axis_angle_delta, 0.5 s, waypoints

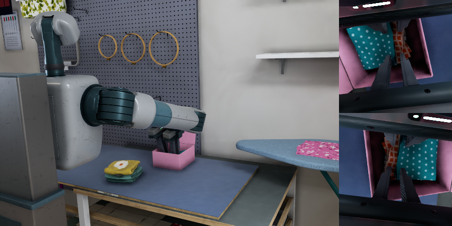R 781 -41 74, 22 8 -97, 97 -15 21, 22. L 793 34 75, 18 -14 -97, -97 13 -20, 22. Base. Camera -724 -905 657, 84 50 -20, 50 -86 -4

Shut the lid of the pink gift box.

right position: -0.1 -0.5 8.8; rotation: 0.06 0.64 0.77 12.3
left position: -1.3 -0.5 8.8; rotation: 0.07 0.69 0.72 11.4
base: 0.0 0.0 0.0
